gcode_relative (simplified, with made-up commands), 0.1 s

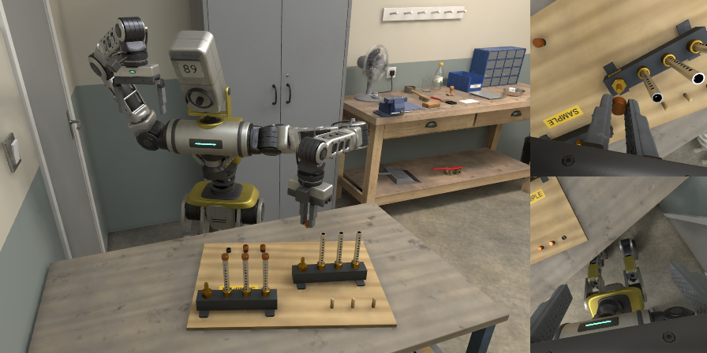R 324 -108 473, 0 0 -100, 0 -100 0, 110. L 411 371 199, 0 -1 -100, 50 87 -1, 16. Base. Camera 1322 394 770, -89 -14 -43, -15 99 -1

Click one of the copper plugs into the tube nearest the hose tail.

T2 G91 G1 X3.6 Y11.4 Z1.3 A0.0 B0.0 C0.0 S0.0
